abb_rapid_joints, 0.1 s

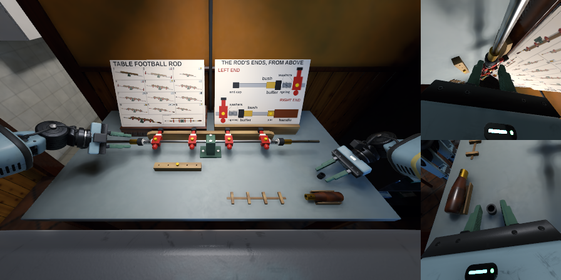R joints 88 66 -108 60 -34 87 -126, 403 -457 927, -18 74 -65, 97 25 2, 41. L joints 94 72 -103 91 -34 38 57, 514 345 1004, 42 -71 -57, 80 0 59, 34. Torso joints 504. Base. Head 0 46. Camera 112 0 1430, 69 0 -72, 0 -100 0
T_ROB_R: MoveAbsJ [88.1,65.9,-107.7,59.8,-33.7,86.7,-126.0], vmax, fine, tool0;
T_ROB_R: g_MoveTo 40.5;
T_ROB_L: MoveAbsJ [94.0,72.5,-102.6,91.2,-34.3,38.3,56.8], vmax, fine, tool0;
T_ROB_L: g_MoveTo 33.9;
Set_torso [503.9];
Set_base [0.0,0.0,0.0];
Set_head [-0.1,46.2];

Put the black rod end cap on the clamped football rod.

T_ROB_R: MoveAbsJ [86.8,65.2,-107.6,58.8,-33.5,86.2,-127.0], vmax, fine, tool0;
Set_base [0.1,0.0,0.0];
